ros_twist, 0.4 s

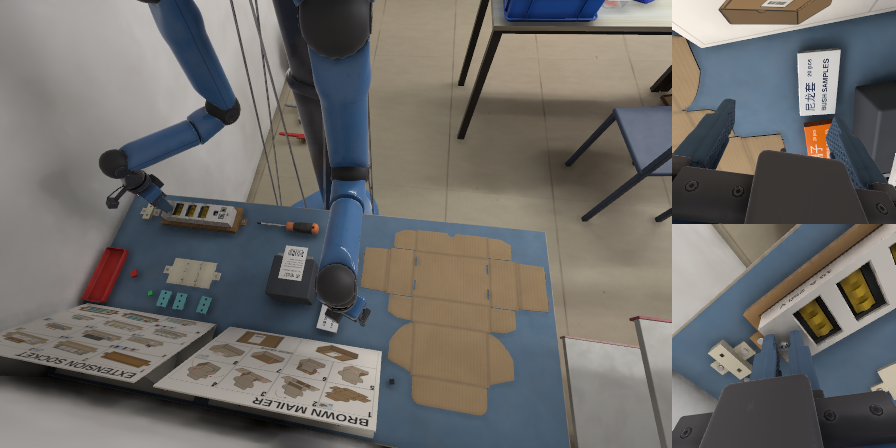R 373 -313 60, 0 0 -100, 10 100 0, 14. L 388 360 107, 0 0 -100, 0 -100 0, 94. Base. Camera 504 496 921, -34 -30 -89, -50 86 -10

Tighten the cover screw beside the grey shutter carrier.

right_twist: {linear: {x: 0.001, y: -0.002, z: 0.000}, angular: {x: 0.00, y: 0.00, z: 0.54}}
right_gripper: {position: 0.014}
left_twist: {linear: {x: 0.000, y: 0.000, z: 0.000}, angular: {x: 0.00, y: 0.00, z: 0.00}}
left_gripper: {position: 0.094}
cmd_vel: {linear: {x: 0.000, y: 0.000}, angular: {z: 0.000}}
